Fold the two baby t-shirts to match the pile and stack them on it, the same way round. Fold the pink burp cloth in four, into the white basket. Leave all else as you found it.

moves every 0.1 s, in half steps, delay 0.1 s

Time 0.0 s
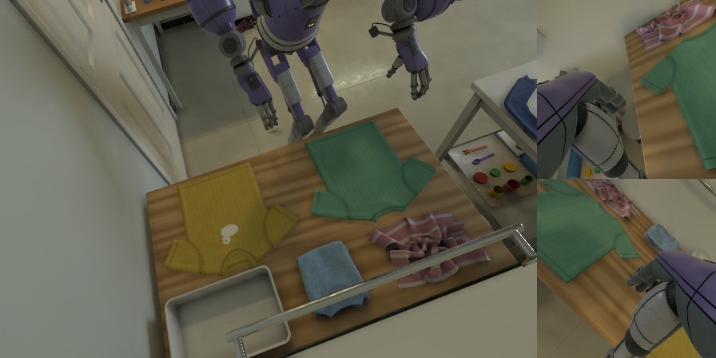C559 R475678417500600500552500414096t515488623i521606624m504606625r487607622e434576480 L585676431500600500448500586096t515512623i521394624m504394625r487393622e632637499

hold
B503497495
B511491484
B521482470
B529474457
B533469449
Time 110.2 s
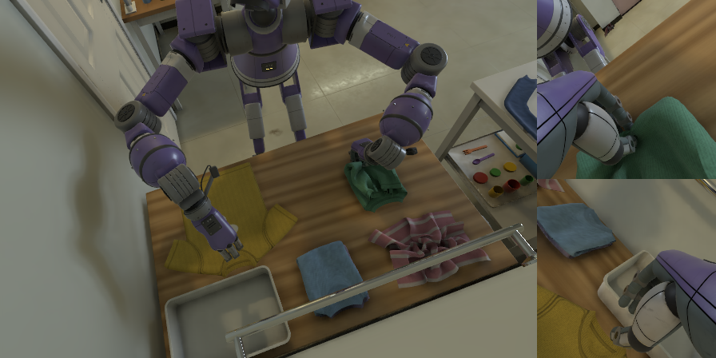C559 R453684311500600500562500422026t515526624i521568626m504567626r488568621e391647387 L553713384501600496528496404000t515458622i521443625m504442625r487446622e590652423

Lt503478490i499516493m501508497r500501500
L501506498t503477489i499517493
L501506496t504476488i499518492m500509496r500502500
Lt504476488i499519492m500509496
hold
Lt504475488i501520492m501510496
Lt504475487r500502499
Li499521491
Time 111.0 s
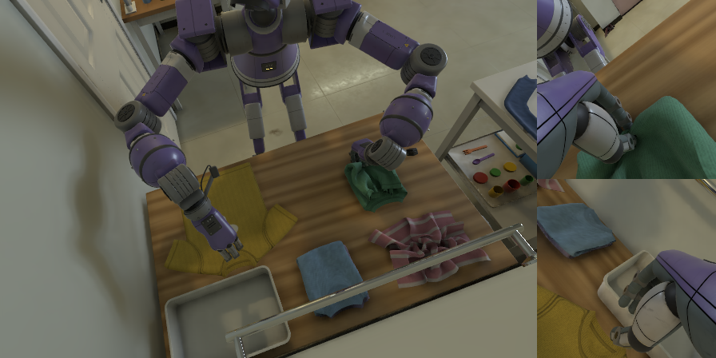C559 R453684311500600500562500422026t515526624i521568626m504567626r488568621e391647387 L553713384501600497528496404000t515457622i521442626m504443625r487447622e590652422

hold
Lt503475487m500510495
Li493516492
Li493515493
Li495517492r501501500
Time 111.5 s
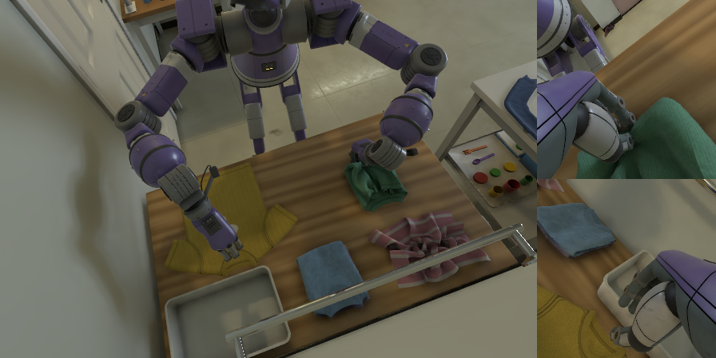C559 R453684311500600500562500422026t515526624i521568626m504567626r488568621e391647387 L554713384501600496528496404000t513455621i520445625m503443625r487449621e590652422

Lt507476488
hold
L502502501i492512494m502511495r500502500
L501496498498500499500
L501484496494500498500i493514493
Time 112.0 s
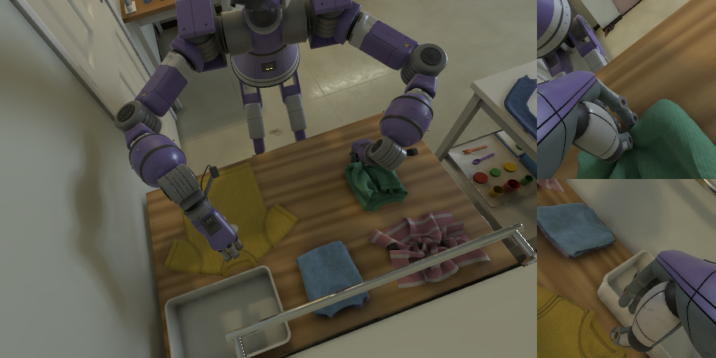C559 R453684311500600500562500422026t515526624i521568626m504567626r488568621e391647387 L554713384501600496528496404000t514454621i526448624m504443625r488449622e590652422

L502472494492500498500i495516493
L502462492490500499500
L503454489488500498500t505476487i492513494
L504448487489500497500m500512495
L504450487490500497500
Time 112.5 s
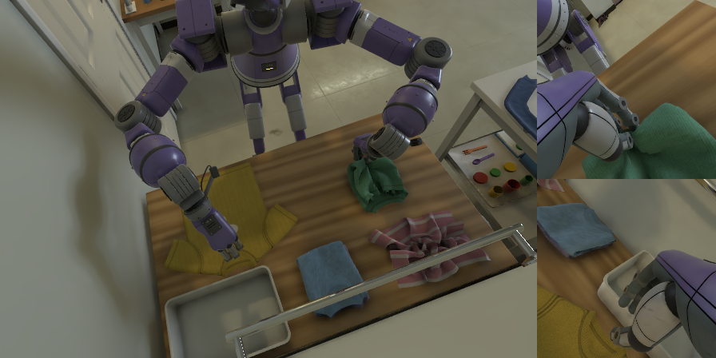C559 R453684311500600500562500422026t515526624i521568626m504567626r488568621e391647387 L554704381503599488528487405000t514454621i527449624m504443626r488450622e592648424

L505450485490498497500i493514493
L505452483490498497500i494515493e503472497
L503450482492498498500i496516492r500501500e503464497
L503448484494498498500t509476488i501518492m502513494e500462494
L503448484496496499500m502514493e497464491
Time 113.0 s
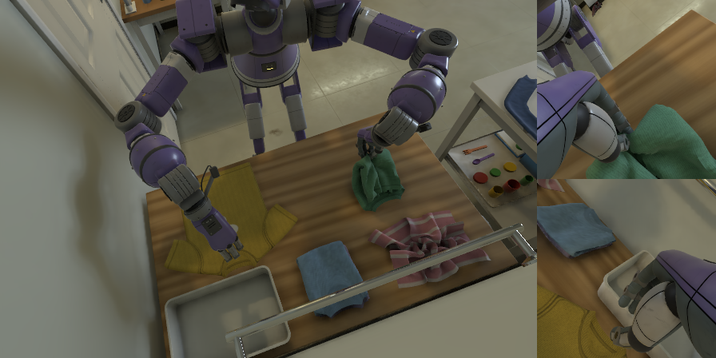C559 R453684311500600500562500422026t515526624i521568626m504567626r488568621e391647387 L556689376506598479529478407000t508454621i518447625m503442627r487450622e593639423

L503448484496492499500e499460496
L501444484498488499500t509475487m502514493r500501499e496460493
L498444485498486499500e494460492
L496448486498484499500r500501500e494466494
L495458488500482500500e492474491
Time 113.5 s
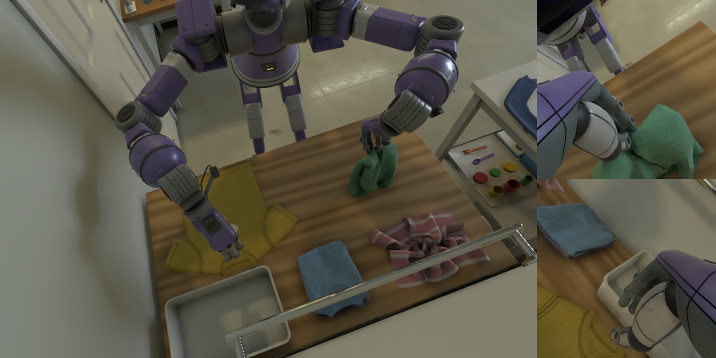C559 R453684311500600500562500422026t515526624i521568626m504567626r488568621e391647387 L556676373509597478537476410000t511454621i523448625m504443627r487451621e592631422

L495466490502480501500
L493472489502478501500
L493472489502476501500
L490476491503474503500
L490478491503472503500
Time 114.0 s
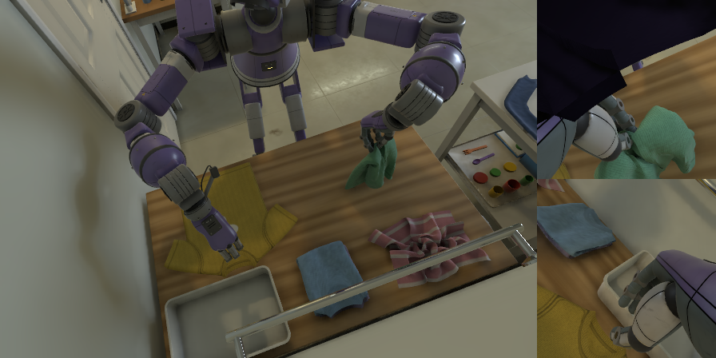C559 R453684311500600500562500422026t515526624i521568626m504567626r488568621e391646387 L554667370513598482557478421000t511454621i523448625m504443627r487451622e590626420

L490480491505470504500
L490484491506470506500
L490490493506472506500
L491494495505476506500
L493496496503482505500e503496503
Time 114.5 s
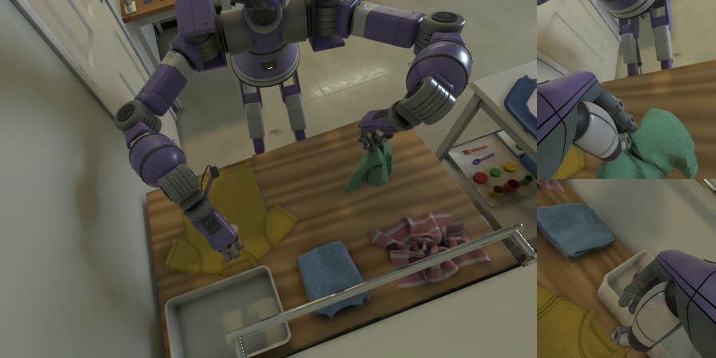C559 R453684311500600500562500422026t515526624i521568626m504567626r488568621e391646387 L551663368512599490576485437000t511454621i523448625m504442627r487451622e590626419

L497498497501488502500e503494505
hold
hold
hold
hold
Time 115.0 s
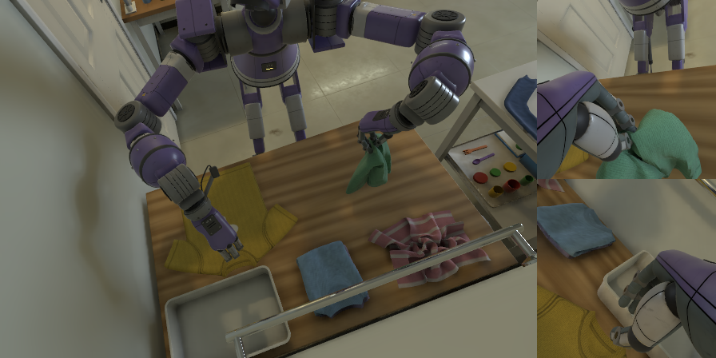C559 R453684311500600500562500422026t515526624i521568626m504567626r488568621e391647387 L551663368511599492579486441000t511454621i523448625m504442627r487451622e590625419

hold
hold
hold
hold
L498500499500494500500
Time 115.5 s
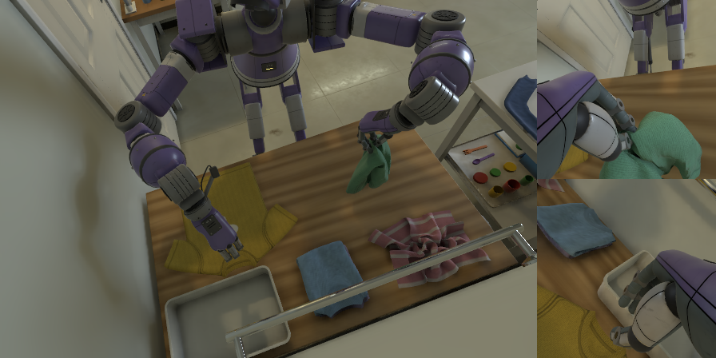C559 R453684311500600500562500422026t515526624i521568626m504567626r488568621e391647387 L551663368511599492579486441000t511454621i523448625m504442627r487451622e590625419

L496498499501490502500
L495496496503486503500
L495496494503482505500
L494496494503476505500
L494496494503472505500
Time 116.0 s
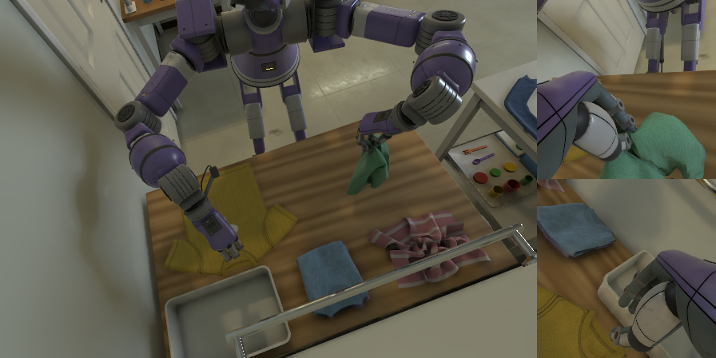C559 R453684311500600500562500422026t515526624i521568626m504567626r488568621e391647387 L550662367509599495586489450000t511454621i523449625m504442627r487451622e590625420

L494496494503472505500
L494496494502472507500
L494496492502472507500
L494496492500472506500
L494498492501472504500e511494514
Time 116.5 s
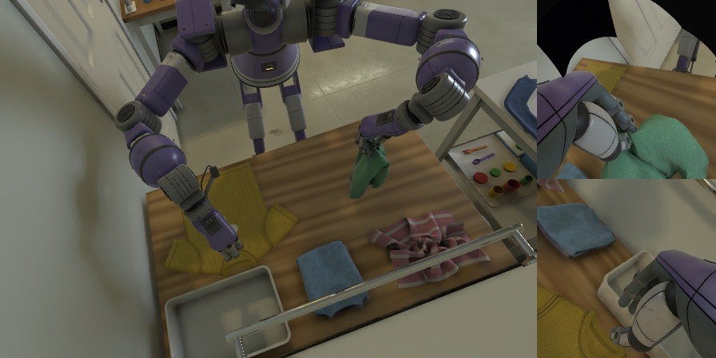C559 R453684311500600500562500422026t515526624i521568626m504567626r488568621e391647387 L548661365505600499596495474000t511454621i523449625m504442627r487451622e592626422

L496498493501472504500
L496496493501472504500
L496496493501472504500
L496498493499472504500
L496498493499472504500
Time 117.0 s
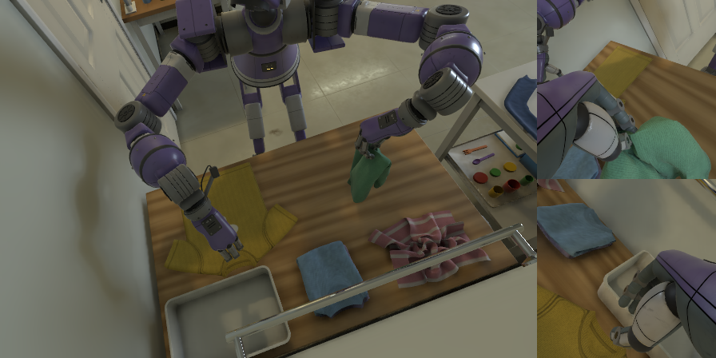C559 R453684311500600500562500422026t515526624i521568626m504567626r488568621e391647387 L547660363501600500600499500000t511454621i523449625m504442627r487451622e595626426

L496498493499472502500
L498498491499472502500
L498500491499472502500
L498500493500472500500
L498500493500472500500
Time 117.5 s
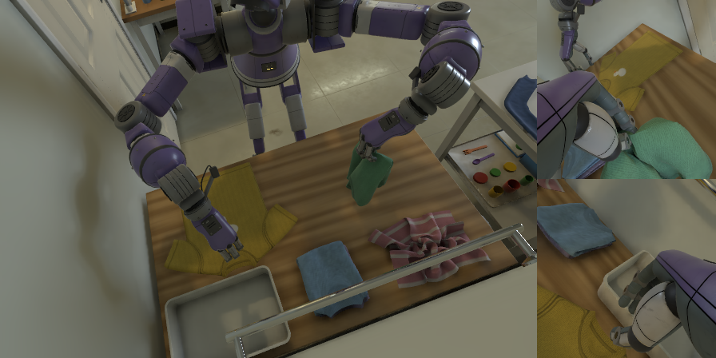C559 R453684311500600500562500422026t515526624i521568626m504567626r488568621e391647387 L546660361500600500597500526000t511454621i523449625m504442627r487451622e597626430

L498498491498472499500
L499500489498472499500e504490514
L499500489500472500500
L499500489500472500500
L499500489500472500500
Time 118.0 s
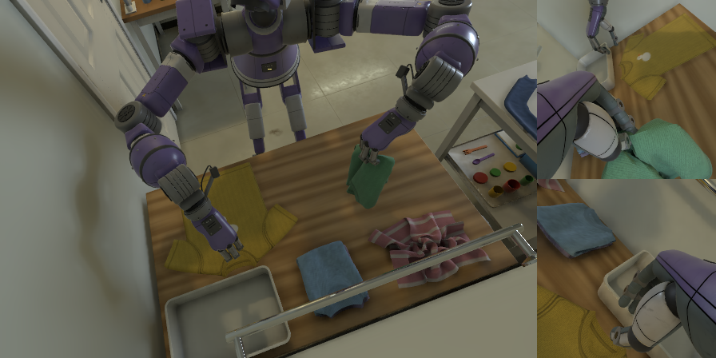C559 R453684311500600500562500422026t515526624i521568626m504567626r488568621e391647387 L545660359500600500587500550000t510453621i523449625m504442627r487451622e598625433

L501500490500472500500
L502500488499472502500
L502500488500472500500
L502500488498472499500
L502498488498470499500
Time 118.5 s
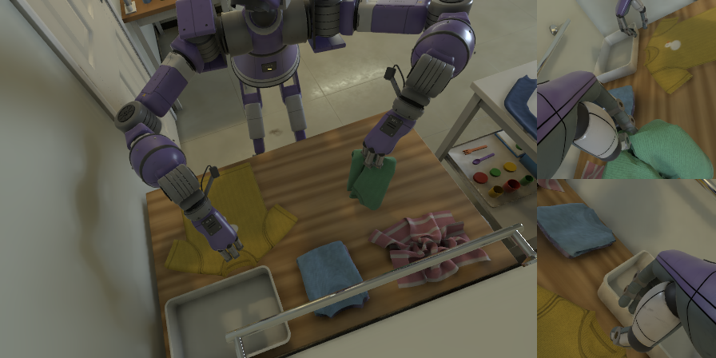C559 R453684311500600500562500422026t515526624i521568626m504567626r488568621e391647387 L546660355500600500569500572000t510453621i523449625m504442627r487451622e599624435

L501498490500472500500
L501500490500472500500
L502500488500472500500e499488502
L503500489500472500500
L503498490498472499500
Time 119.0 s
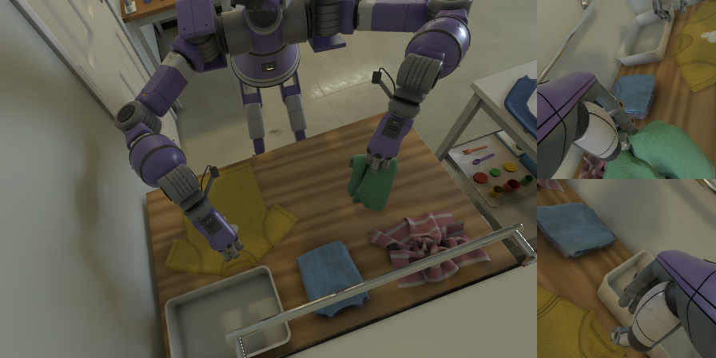C559 R453684311500600500562500422026t515526624i521568626m504567626r488568621e391647387 L546660352500600500550500587000t510453621i523449625m504442627r487451622e599623435

L502502492500472500500
L503500490500472500500
L503500490500472500500
L502498492500472500500
L502500492501472498500
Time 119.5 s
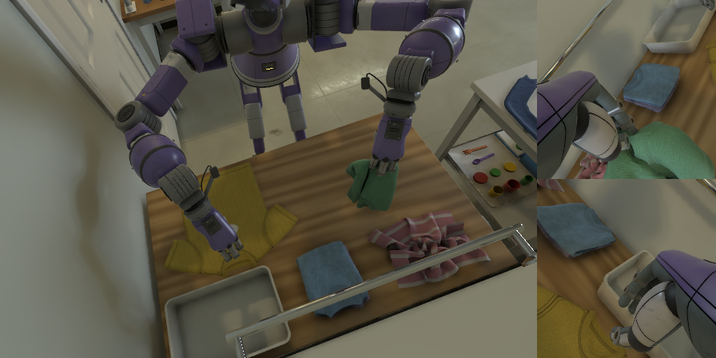C559 R453684311500600500562500422026t515526624i521568626m504567626r488568621e391647387 L547660350499600500526500597000t510453621i523450625m504442627r487451622e598621434

L503500490501472498500
L503500490500472500500
L503500490498472499500e491486489
L503500490498472499500
L502498492500472500500
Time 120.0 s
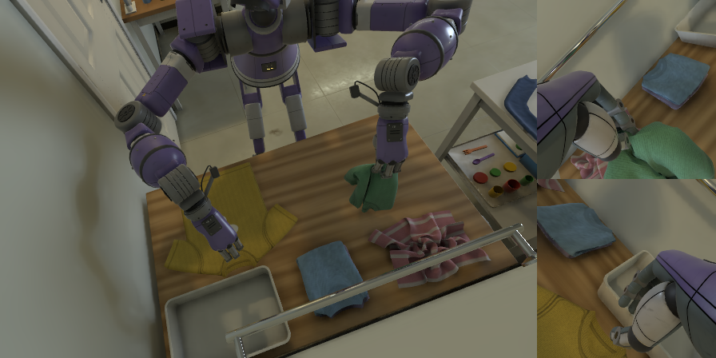C559 R453684311500600500562500422026t515526624i521568626m504567626r488568621e391647387 L548660347500600499497501600000t510453621i523450624m504442627r487451622e596618430

L502500492500472500500
L503500490501472498500
L502500492501474498500
L502500494500478500500
L502500494500484500500
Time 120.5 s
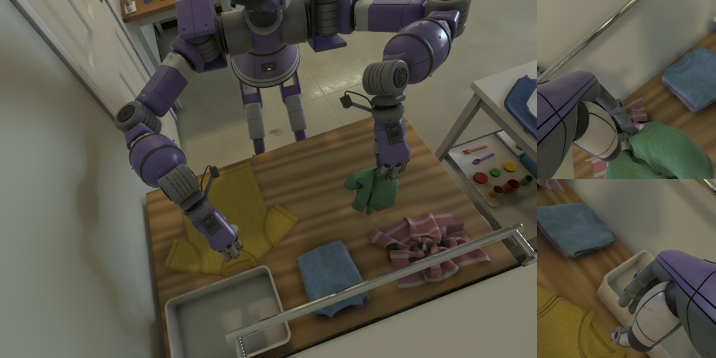C559 R453684311500600500562500422026t515526624i521568626m504567626r488568621e391647387 L549660345500600500475500597000t510453621i523450624m504442627r487451622e593617426

L501500496500488500500
hold
hold
hold
hold
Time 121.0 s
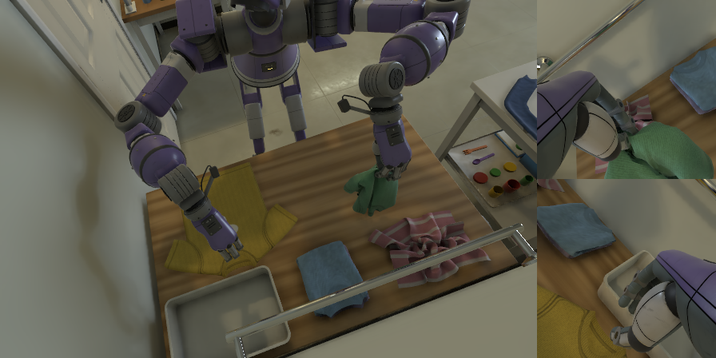C559 R453684311500600500562500422026t515526624i521568626m504567626r488568621e391647387 L549660345500600500468500595000t510453621i522450624m504442627r487451622e592616425

hold
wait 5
L498500506504500501500
L494500513506500502500
L491498524510500503500
L488500532511500503500
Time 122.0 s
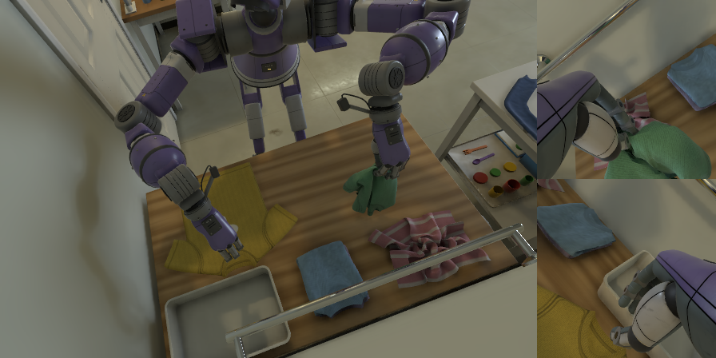C559 R453684311500600500562500422026t515526624i521568626m504567626r488568621e391647387 L548660348499600504468496595000t510453621i522450624m504442627r487451622e592616425

L486500538515500505500e500486506
L485500543517500505500e500486506
L484500545519500506500
L484500545519500506500
L484500545517500505500
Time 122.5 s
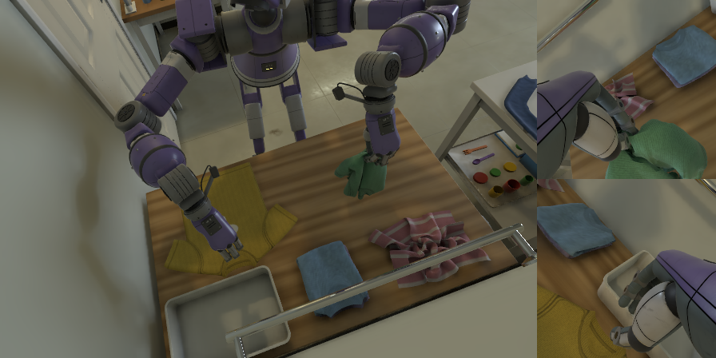C559 R453684311500600500562500422026t515526624i521568626m504567626r488568621e391647387 L544660358494598517469482593000t510453621i522450624m504442627r487451622e593614426

L484500545517500505500
L484502547519500506500
L481504551521500506500
L479506554521500506500
L481506557521500506500
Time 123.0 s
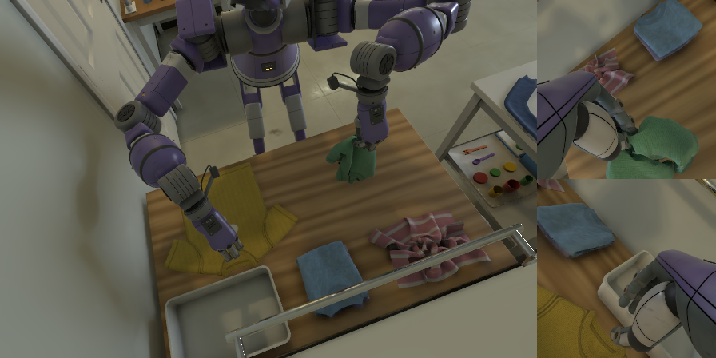C559 R453684311500600500562500422026t515526624i521568626m504567626r488568621e391647387 L538661373489593535471464588000t510453621i523450624m504442627r487451622e594614428

L481506555521500506500e502496507
L484508547517500505500
L488510534513500504500
L494516519510500503500
L499528502
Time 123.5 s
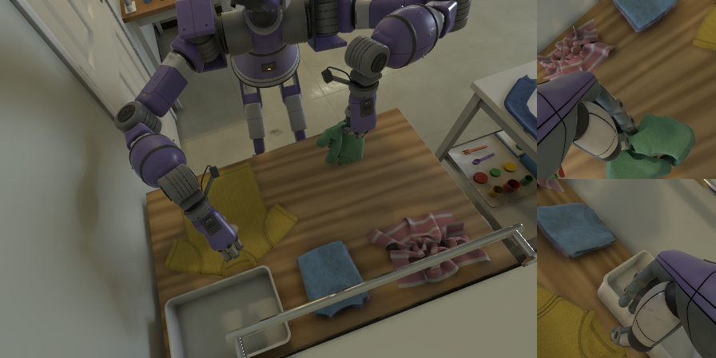C559 R453684311500600500562500422026t515526624i521568626m504567626r488568621e391647387 L534663384485587547473450582000t510453621i523450624m504442627r487451622e594615429

L504540487
L508544475
L509540469
L510536466
L513532464
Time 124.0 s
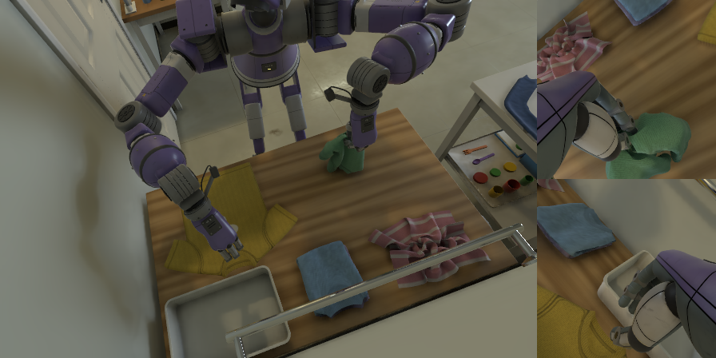C559 R453684311500600500562500422026t515526624i521568626m504567626r488568621e391647387 L536673379484586548473450582000t510453621i523450624m504442627r487451622e594619427

L514532460e492506485
L512530460
L512530460
L512532462
L514532462500500500500
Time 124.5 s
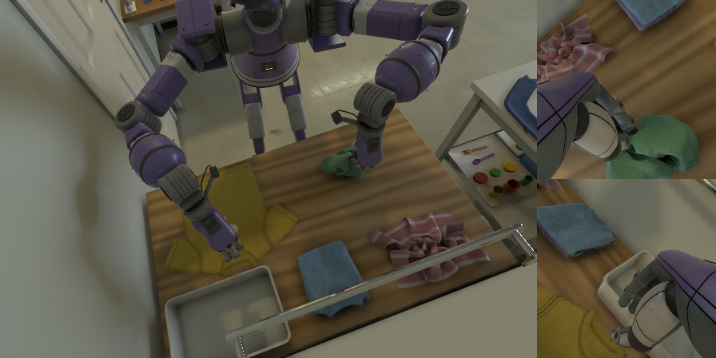C559 R453684311500600500562500422026t515526624i521568626m504567626r488568621e391647387 L540682368484586548473449582000t510453621i523450624m504442627r487451622e591622421

L514532462
L512532462500500500500
L512532462
L511532464502500501500
L513532464
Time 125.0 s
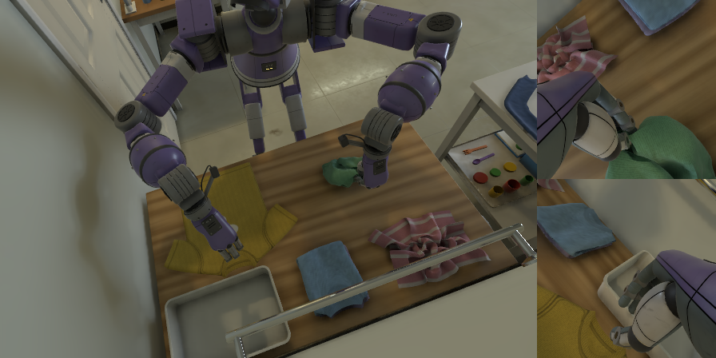C559 R453684311500600500562500422026t515526624i521568626m504567626r488568621e391647387 L543690358484586549473448581000t510453621i523450624m504442627r487452622e587627416

L511534464502500501500
L511536464
L510534466502500501500e477512474
L510536466502500501500
L511536464502500501500
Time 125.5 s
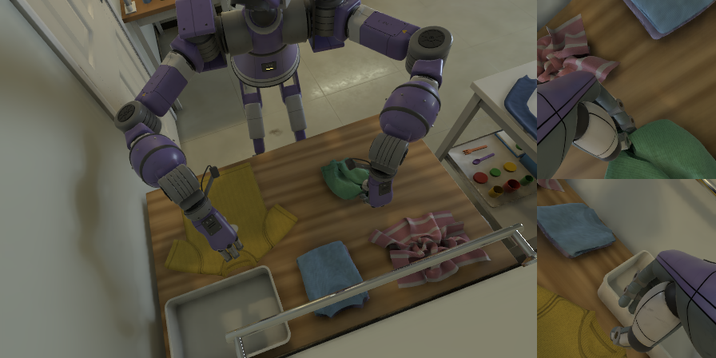C559 R453684311500600500562500422026t515526624i521568626m504567626r488568621e391647387 L546700348483584551474446580000t510453621i523450624m504442627r487452622e582631409

L512536466502500501500
L509532471502500501500
L508530475
L506522481
L504516487500500500500
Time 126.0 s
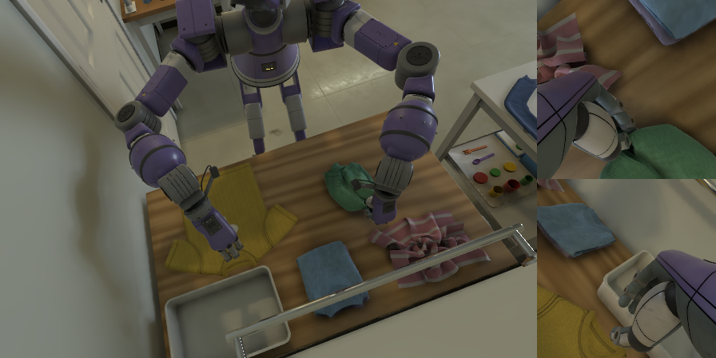C559 R453684311500600500562500422026t515526624i521568626m504567626r488568621e391647387 L548707342483583553474444579000t510453621i523450624m504442627r487452622e576636405

L502508494
L501504498
hold
hold
L500500500500498500500t508476488
Lt507484493i497511495m501511495r500498500
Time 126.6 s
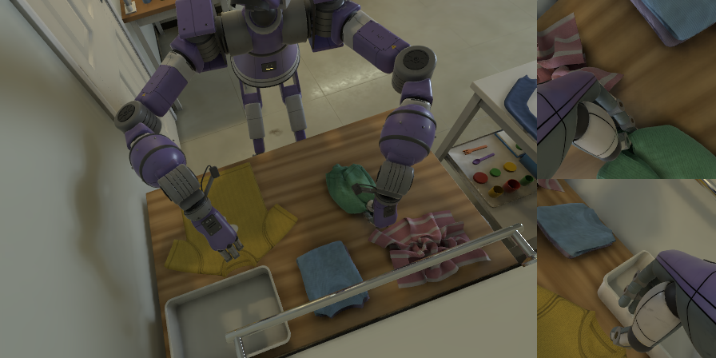C559 R453684311500600500562500422026t515526624i521568626m504567626r488568621e391647387 L549709340483583553474444579000t510453621i523450624m504442627r487452622e575638404

L502498501t506501500i498499499m500503497r500493500
Lt505512503i499491501m500498498r500491500
Lt506515504i500490501m500498498
Lt507515504i500491501r500493500
Lt502507501i500496500
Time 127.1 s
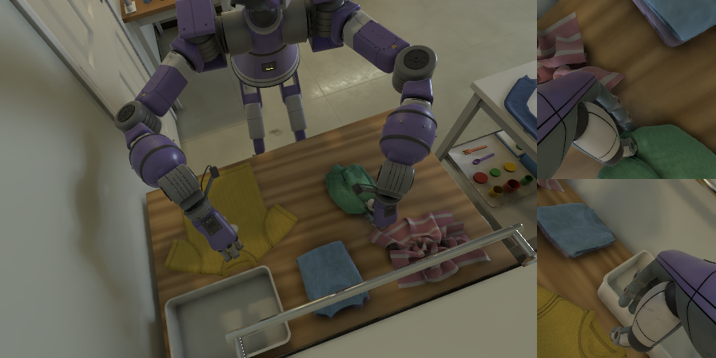C559 R453684311500600500562500422026t515526624i521568626m504567626r488568621e391647387 L549709340482583553474444579012t515466625i521439626m504440625r487442622e575638404

Lm500498500r500496500
Lt499501500i500498500m500497500r500496500
L501496498t499501500m500497500
L501492496498500499500t499503500i500496500m500496500r500496500
L502486494496500499500t500502500i500498500m500498500r500498500
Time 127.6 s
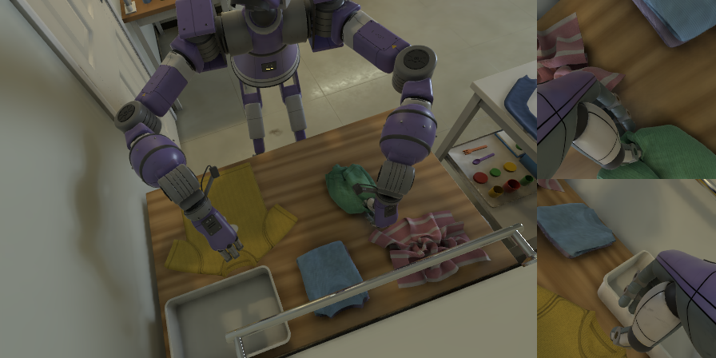C559 R453684311500600500562500422026t515526624i521568626m504567626r488568621e391647387 L549708340482583553474445579019t515470625i521436625m504436625r487436622e575637404

L502480492494504498500t500504500i500497500m500496500r500496500
L505472491492508498500i500498500
L508462494487516496500m500498500
L511456499483522495500e527472521
Re498494499 L517450507480524496500e538468534
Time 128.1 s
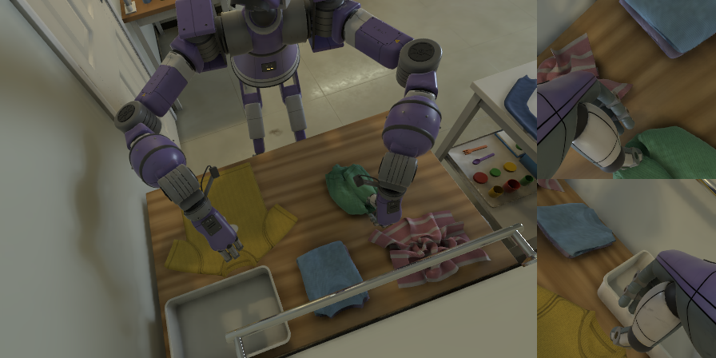C559 R453684311500600500562500422026t515526624i521568626m504567626r488568621e391647387 L551701338489588547479452585026t515474625i521433625m504433625r487432622e577634405

L524448516478526497500e547474544
L536448526477528499500e557476561
L543458536477528499500
L550464542477528501500
L556476550479528502500
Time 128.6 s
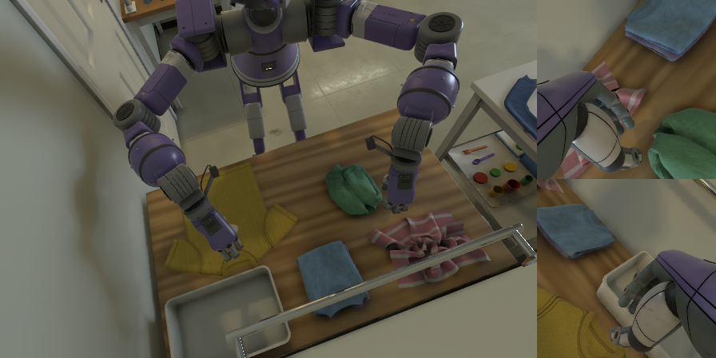C559 R453684311500600500562500422026t515526624i521568626m504567626r488568621e390646387 L561688345501596526503474596026t515474625i521433625m504433625r487432622e593628423

L559482553478528504500
L557490555478528504500
L549496551479528506500
L541500544484528506500
L529504534486526506500
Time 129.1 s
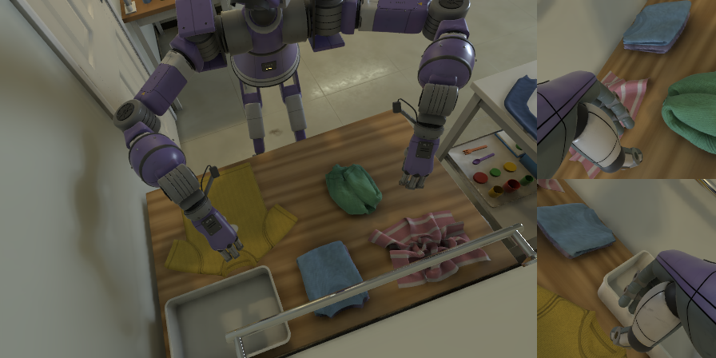C559 R453684311500600500562500422026t515526624i521568626m504567626r488568621e390646387 L574685357502600508527492596026t515474625i521433625m504433625r487432622e603631444

L518504522488524505500
L509504511493514504500
L503502503
hold
hold
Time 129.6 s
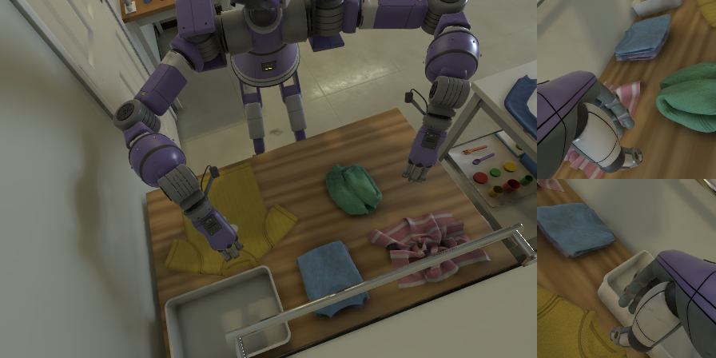C559 R453684311500600500562500422026t515526624i521568626m504567626r488568621e390646387 L577686361500600500540500592026t515474625i521433625m504433625r487432622e605633454

R507500504498496499500i500499500m500499500r500499500
R515500511496492499500t500502500i500497500m500498500r500498500 L499500502
R526502518495486496500t500504499i500496499m500498499 L499498504
R532502524494480494500t500501500i500497500m500498500 L498498506
R539502529494476492500t500501500i500498500m500499500r500498500 L500498508
R545506532494474492500t500507499i500495499m500498500r500496500 L499498510
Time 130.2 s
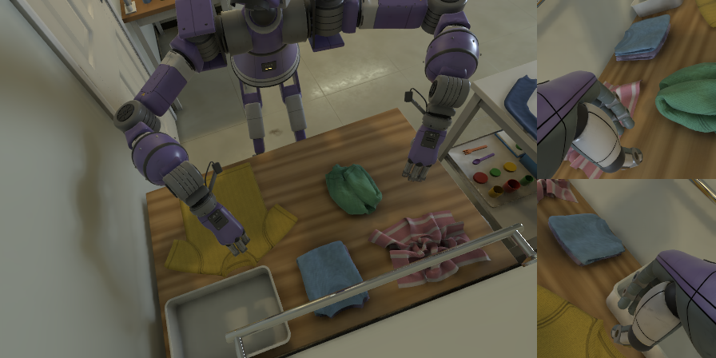C559 R458684315503600496570495428021t515529624i521564625m504565625r488566621e390647388 L577686361500600500539500592026t515474625i521433625m504433625r487432622e605633454

R548508533492472491500t500503501i500498500m500497500 L498498512
R548508533493470489500t500502500i500497500m500498500r500496500 L497496511500502500500
R548508533493472489500t500507498i500495499m500497499r500498500 L497496511
R546512533495472490500t500502500i500498500m500496500r500498500 L497496511
R546512533495472488500t500504499i500499499m500499499 L498498514
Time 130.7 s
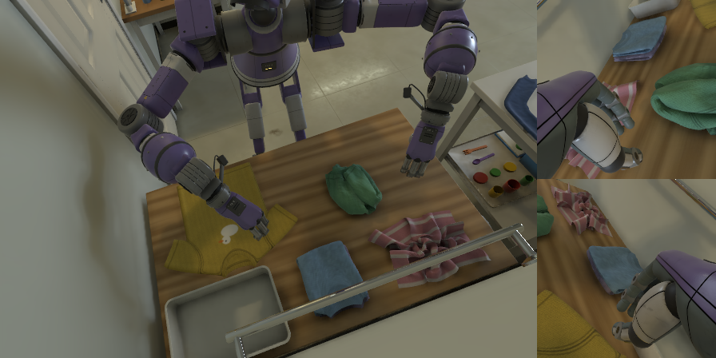C559 R472686325514599491586484451010t516535623i521558625m504562625r488561621e390653389 L576685365500600500540500592026t515474625i521433625m504433625r487432622e606633458

R548512533495472488500t499497502i500500501m500499501r500498500 L498496514
R549512532495472488500t500499500 L495496515
R549514532495470488500t500505498i500497499m500498499r500497500 L495496515
R547516531498470487500t500502500i500498500m500497500r500498500 L497498516
R549518532498470487500t500504499i500497499m500498499r500498500e525524493 L497498516
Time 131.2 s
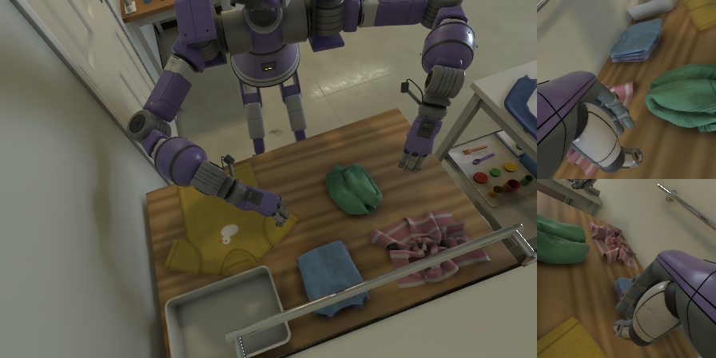C559 R485689333527596493593472476006t515537623i521557625m504559625r488558621e395660388 L575684369500600500540500592026t515474625i521433625m504433625r487432622e606633462

R549522532498470487500t500497502i500501501m500500501 L497496518
R547524531500470487500t500501501i500497500m500496500r500496500 L494496519
R549528532500470487500t500501501i500497501r500495500 L494496519
R550530530500472487500t500504500i500495500m500495500r500495500 L494496519t500501500i500499500m500499500
R551534530502472488500t500505500i500496500m500495500 L496496522
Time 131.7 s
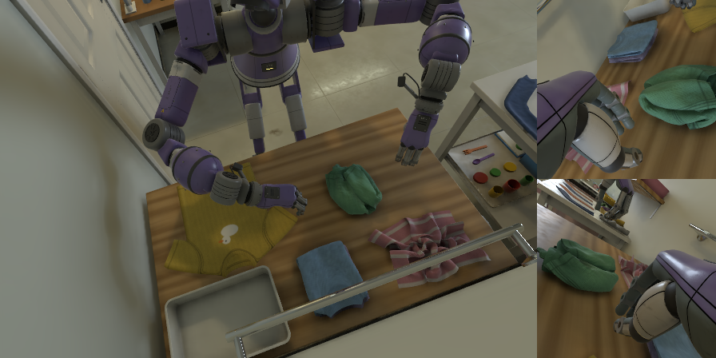C559 R497695341538593500593462500002t515538624i521554625m504555625r488554622e402666387 L574683373500600500540500592026t515474625i521433625m504433625r487432622e606633465

R550534528502474488500m500498500 L495496524i500499500r500499500
R551536526501476490500t500506498i499495498m500498499 L494496525
R551540526503478490500t501514494i499490496m500497498 L492496525t500501500i500499500m500499500r500499500
R546540520502482492500t502515494m500496498 L494496525
R540540518501486496500t501505499i500496499m500499500 L494496525r500499500
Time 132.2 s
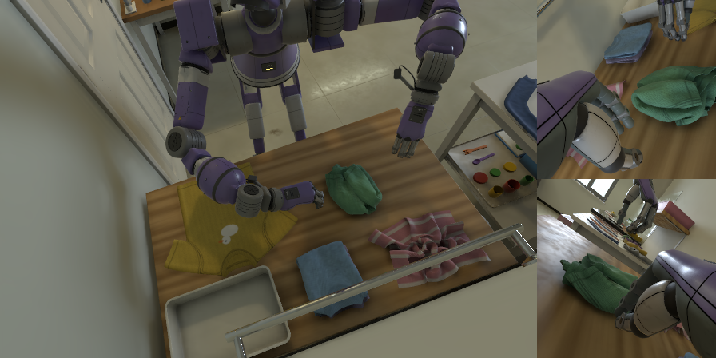C559 R512705350546588512585452522000t514543624i521551625m504551624r488551621e420676387 L572682380500600500540500592029t515475625i521431625m504431625r487431622e606634472

R531532514501492498500t501502500i499497499e534508498 L496496520
R520522508501494498500t501502499i500497499e521504498 L498498514
R510512503i500497499e511502499
hold
hold
